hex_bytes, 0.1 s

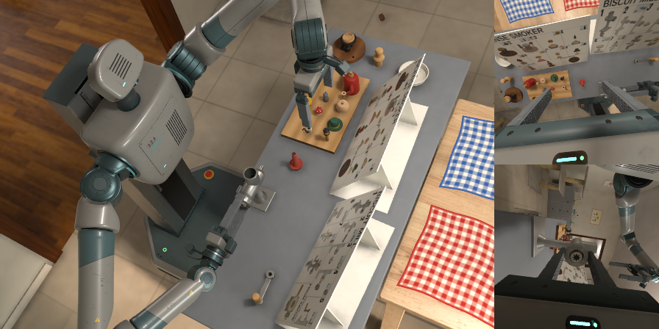R -281 1370 621, 46 0 89, -1 -100 0, 57. L -24 1106 772, 0 100 0, -47 0 -88, 128. Base. Camera 2275, -17 86 47, 98 19 0

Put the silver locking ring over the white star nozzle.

8048058057FA801A82A22800800800800800800000800800800
